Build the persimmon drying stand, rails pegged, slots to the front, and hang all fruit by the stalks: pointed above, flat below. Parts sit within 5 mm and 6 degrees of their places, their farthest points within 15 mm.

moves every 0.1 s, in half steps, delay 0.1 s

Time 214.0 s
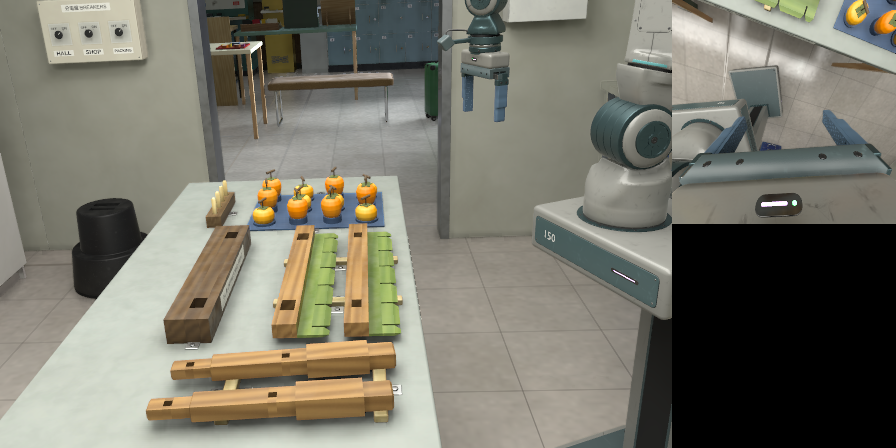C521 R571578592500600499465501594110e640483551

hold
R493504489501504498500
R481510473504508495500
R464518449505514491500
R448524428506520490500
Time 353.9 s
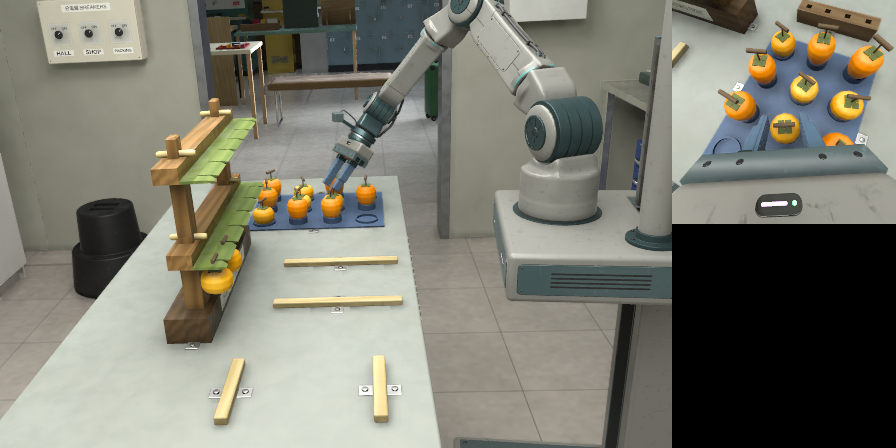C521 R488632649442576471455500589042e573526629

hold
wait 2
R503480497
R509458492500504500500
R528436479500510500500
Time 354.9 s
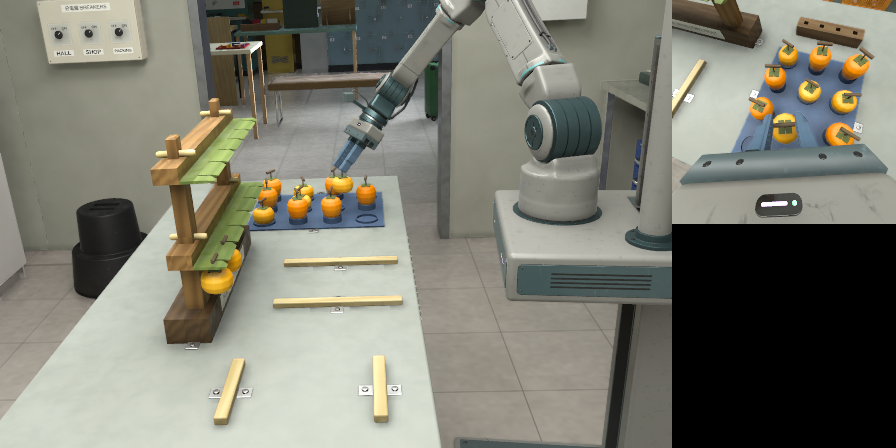C521 R495616643439576477465500594030e583510620

R506452403
R489470392499496502500
R480480390499492502500
R474484387499490502500
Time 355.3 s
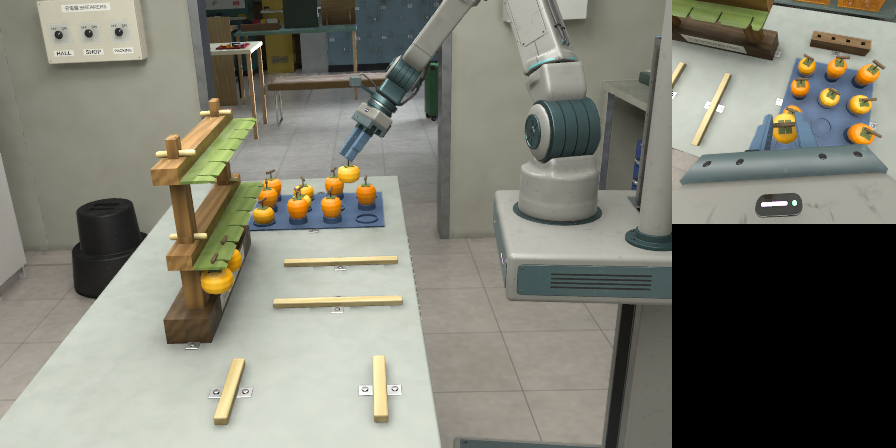C521 R498606625438576479468500595030e587498606

R471484388500490500500e483478455
R471486388498492499500
R467488389498494499500
R465490392
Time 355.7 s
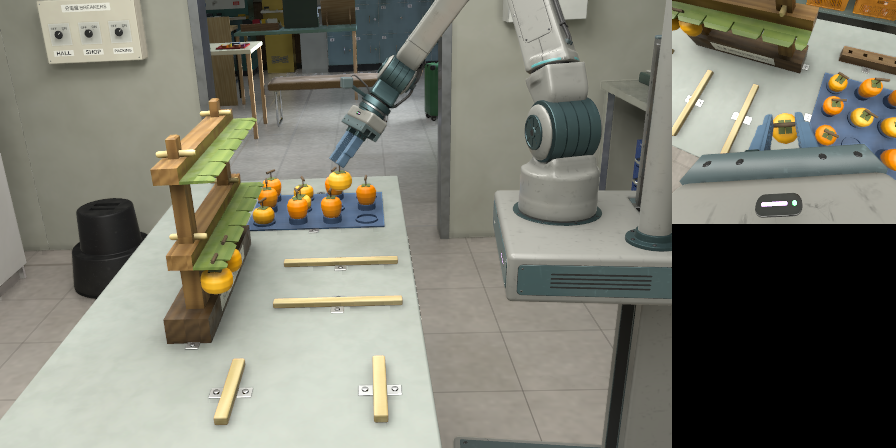C521 R493603605439576476463500593030e585494597

R461494394500500500500
R454498396500506500500
R447500398500510500500
R444506401499514502500
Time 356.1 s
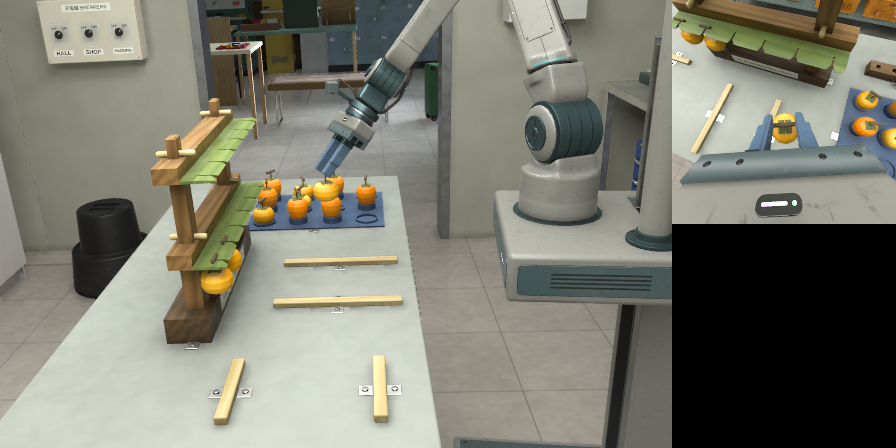C521 R486602583440576475462501593030e580493593

R442508404499516502500
R438510412499520502500
R433512412500524500500e406558525
R427516413500528500500e393554497
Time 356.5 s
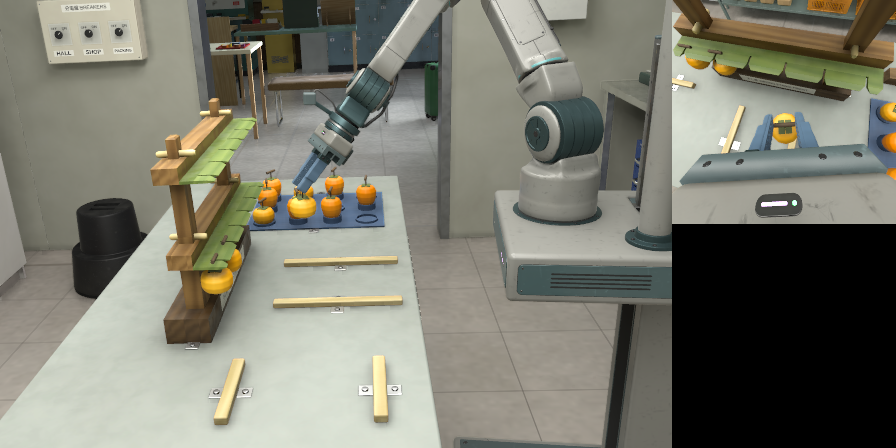C521 R475603563438576481472501596030e569502603

R427518418500530500500e389548470
R431518427500528500500e398544457
R440516434500526500500e412540453
R458512454500520500500
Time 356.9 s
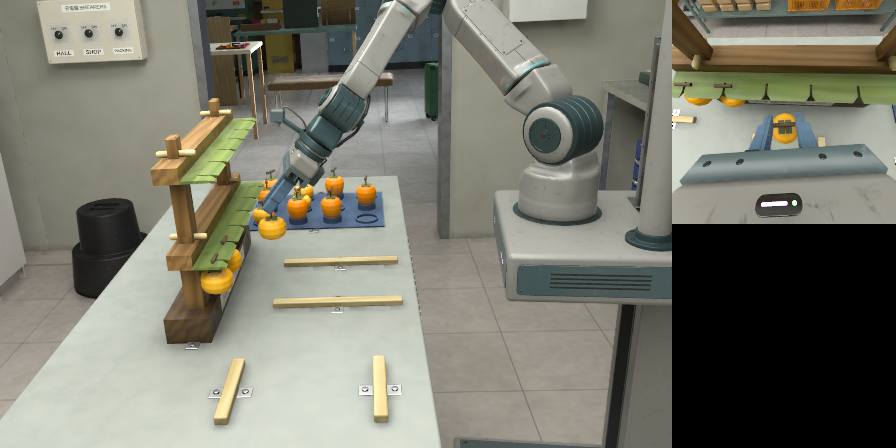C521 R459607544436577495493501600030e547512599

R476506472502512501500
R491502489
hold
hold
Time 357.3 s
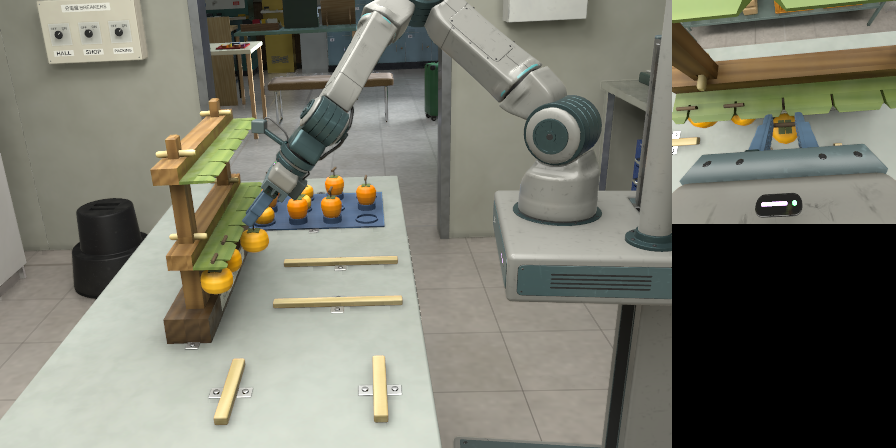C521 R453609537436577502503500600030e538516593

R499498502
hold
R497498500
R486500501
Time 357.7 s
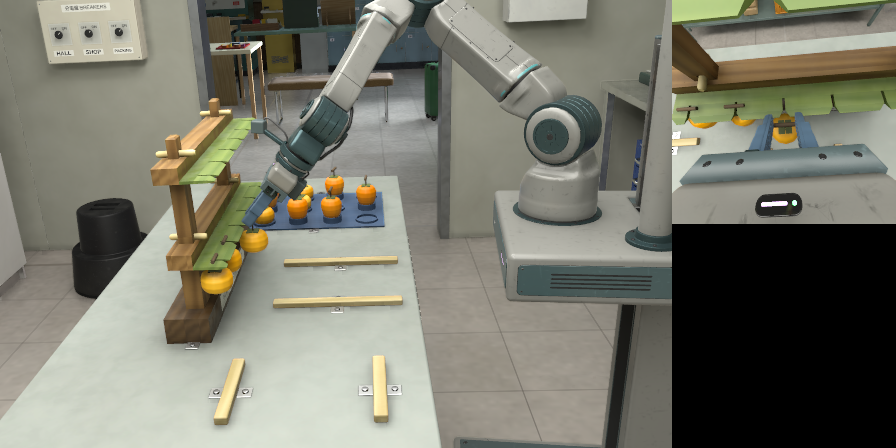C521 R452609537436577502503500600030e538516593

R472500503499502502500
R463500503
R466500503
R475500502
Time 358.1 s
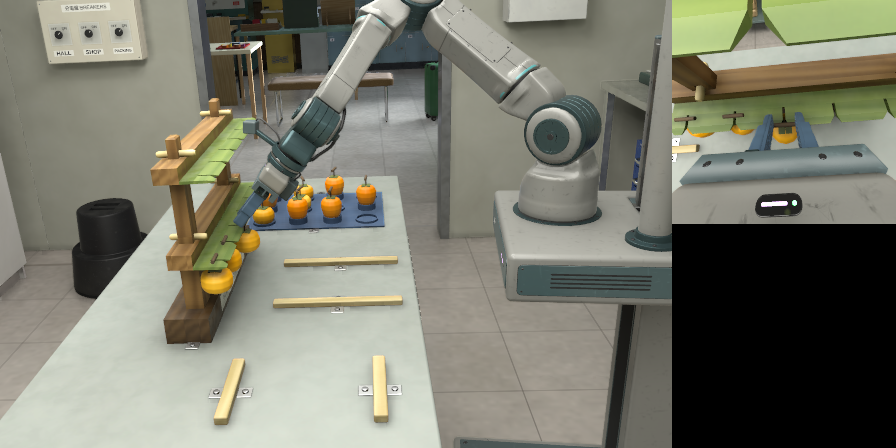C521 R448609537435576502504500600030e536518592

R482502500e489514504
R489502501
R497500500500500500508
R500498500
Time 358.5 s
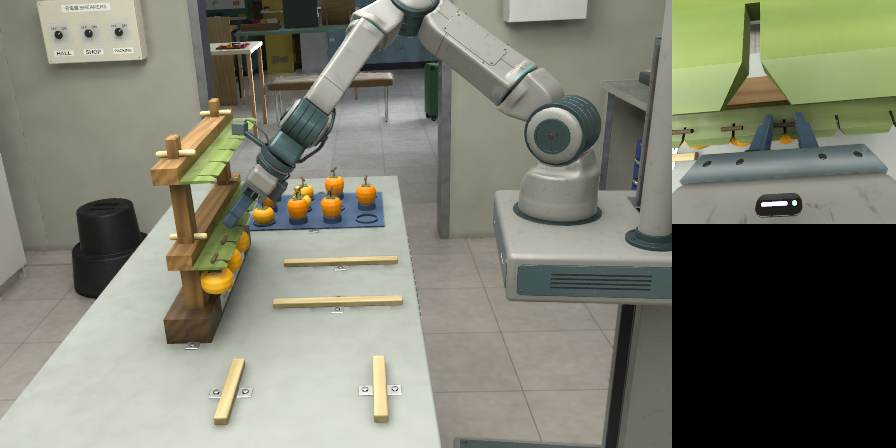C521 R443610538435576502504501600030e534520592

hold
hold
hold
hold
R513490506
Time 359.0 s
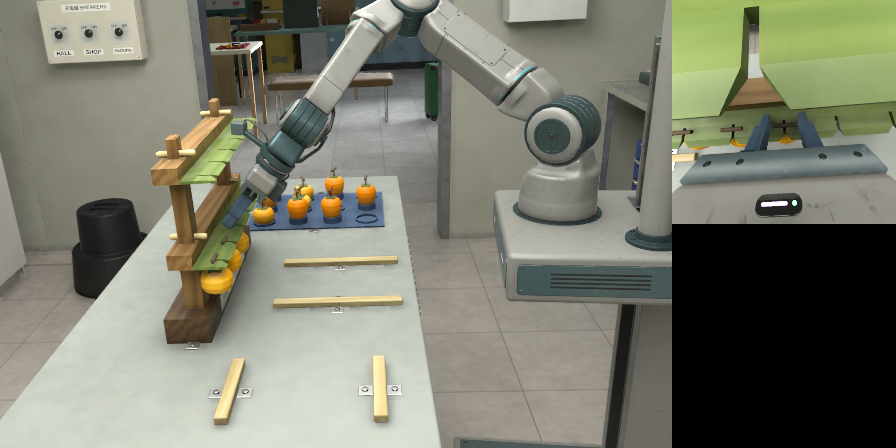C521 R443610538435576502504501600038e534520592

R524482518499504502500
R528480554501512506500
R521488588504520508500e539478528
R516492612507524511500e540484533
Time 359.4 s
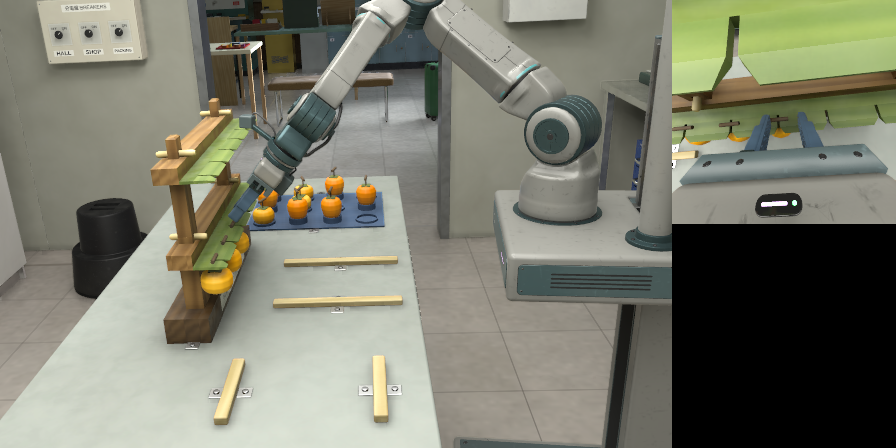C521 R447607542434575504507501600038e538517594

R513492618507526511500e540488536
R515490619504526511500e541488535
R518494619502524510500e543492536
R522500614498520509500e548496543
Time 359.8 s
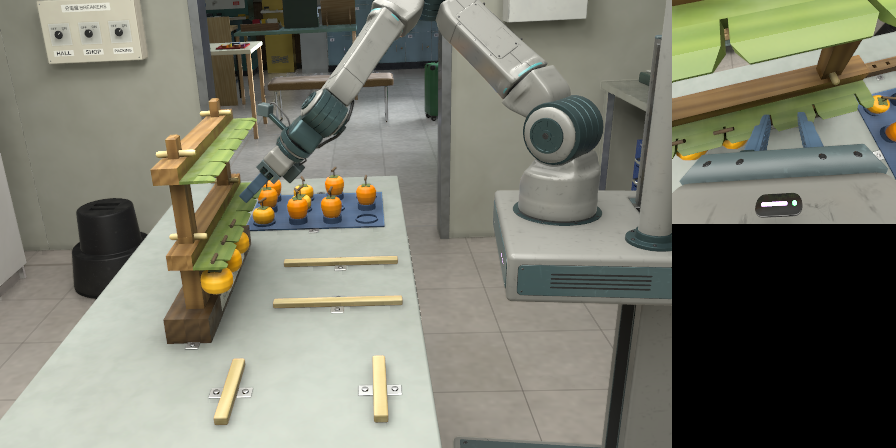C521 R449605562431570517522498597038e546514601

R524504614492518506500e551502551
R527508611486514507500e556508557
R530514608483510504503e562512560
R531522607483506502500e562518557
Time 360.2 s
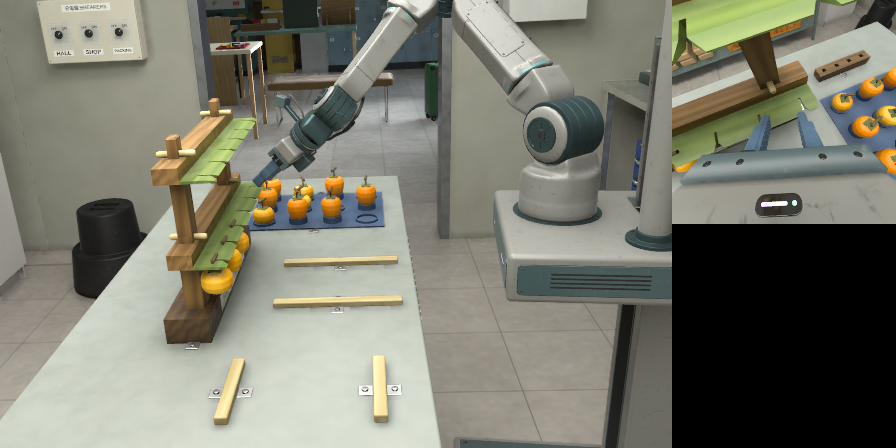C521 R454606588430567524537505593038e557514610

R531526607487504500500e557518550
R529528605491502498500e548516540
R528532604497500495500e537512528
R526536606502500491500e523508516
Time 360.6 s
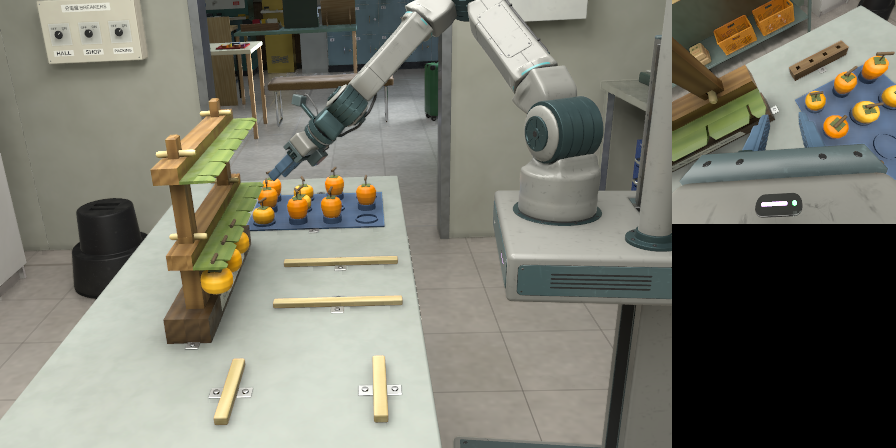C521 R460611610430569520540513591041e568517621

R525538607505498488500e511506509
R525540607507496488500
R525538604507496488500
R524536596507496488500
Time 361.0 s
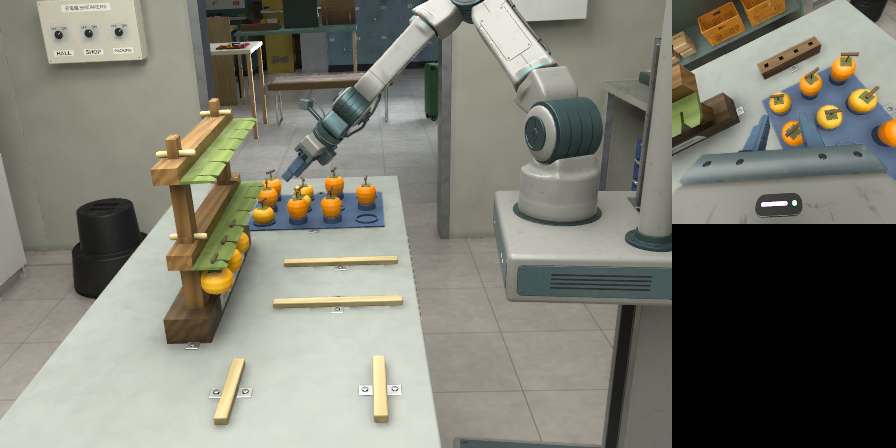C521 R465618632435573521539509592041e571519624

R520530585506498490500
R516524563505498494500
R509514539
R504506517501500498500
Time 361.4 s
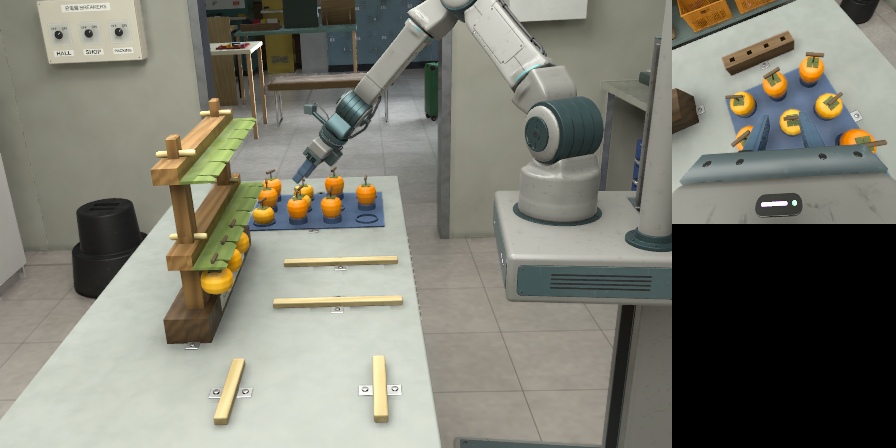C521 R469625649439576522537502593041e567519622

hold
R498500499501500498500
hold
hold
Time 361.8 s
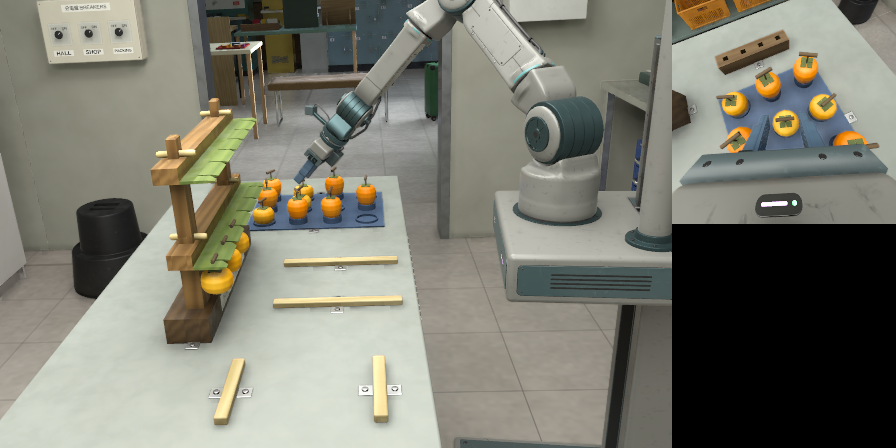C521 R470626651440577523537501593041e566519621

R494512501e500516513
R487526503e495528522
R485532506e491534524
R485526506500498500500e490528518
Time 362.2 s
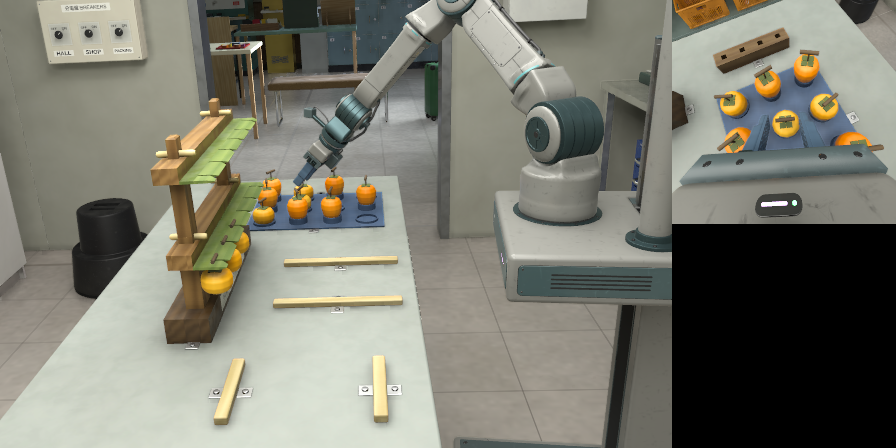C521 R469628651440577523537501593041e566522623

R492516501e494518510
hold
R500500500
hold
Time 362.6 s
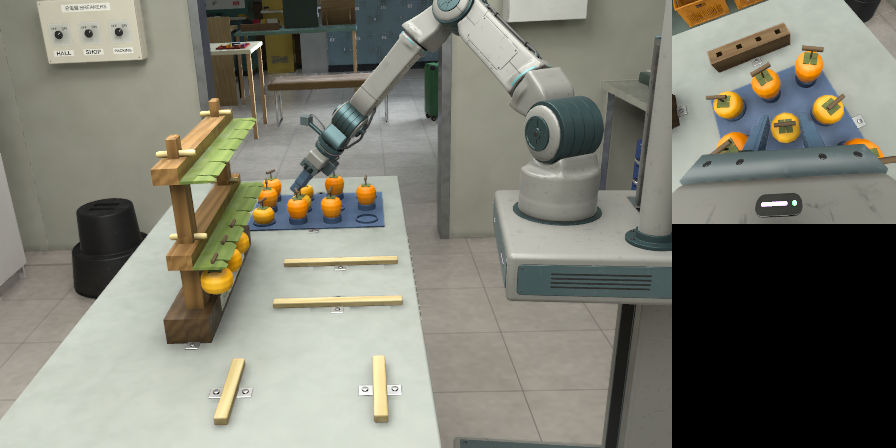C521 R467632652440577522536501593041e564525625

R500500500500500500488
hold
hold
hold
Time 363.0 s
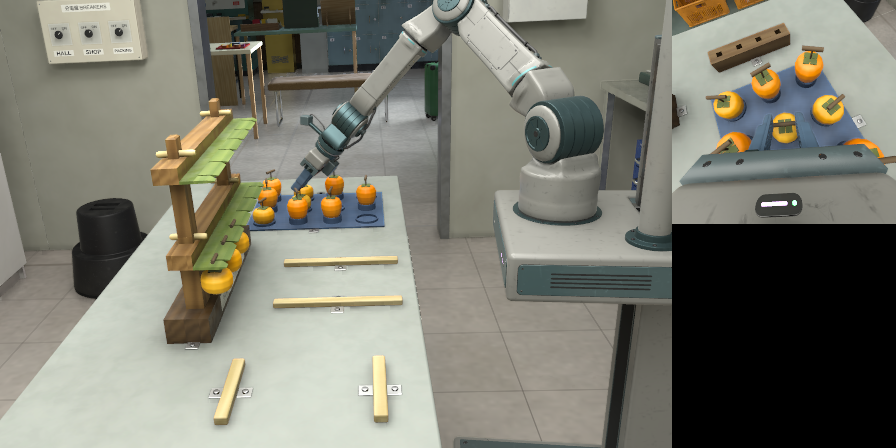C521 R467632652440577522536501593030e564525625

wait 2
R504480495500504500500
R512460486500508500500
R527438468500520500500
R542430449497532500500
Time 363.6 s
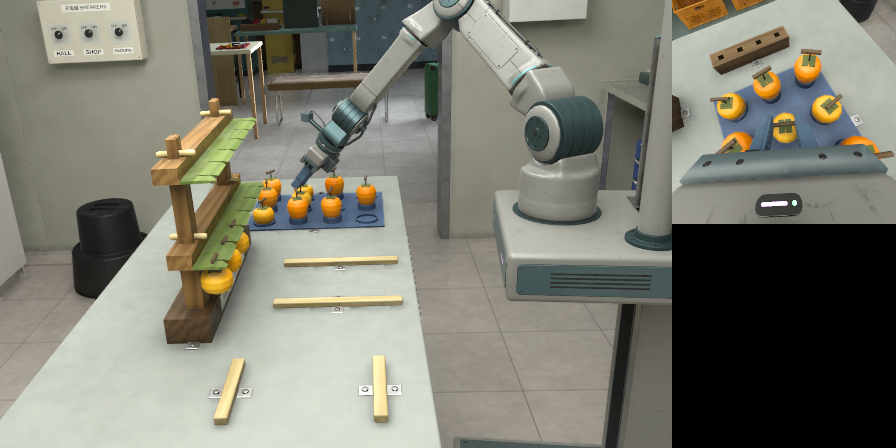C521 R468628651441577524539501592030e565522623

R547426435497536500500e533428444
R543426424500534500500e527428434
R532436412500526500500e515436429
R518446400502516501500e505444429
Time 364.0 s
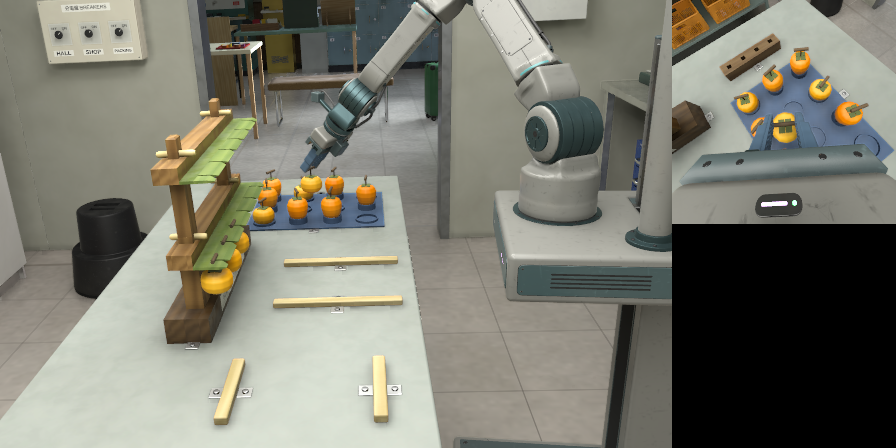C521 R477614639447577536558502581030e571508613

R502460392502504501500e496460439
R488470386502496501500e488472449
R476482386502486501500e482484462
R466492385502478501500e475496474
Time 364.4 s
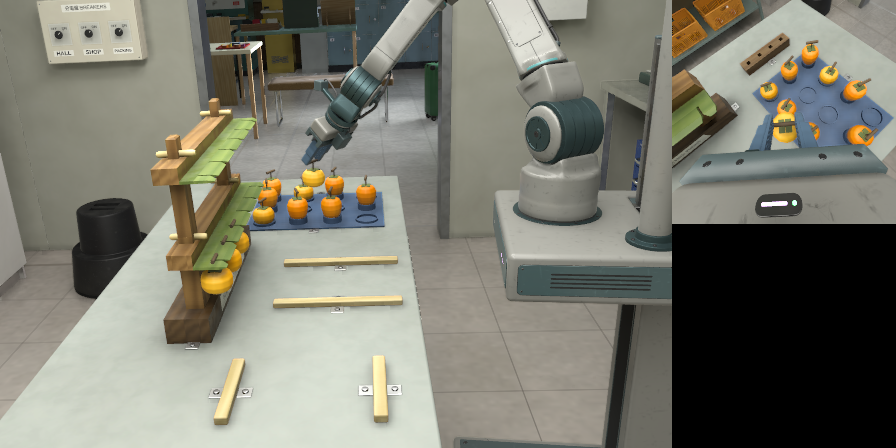C521 R478605618449576540563501578030e571499600

R456502388500470500500e467506486
R450508388500466500500e461514494
R447512388500462500500e457520498
R447512388501462498500e453522500
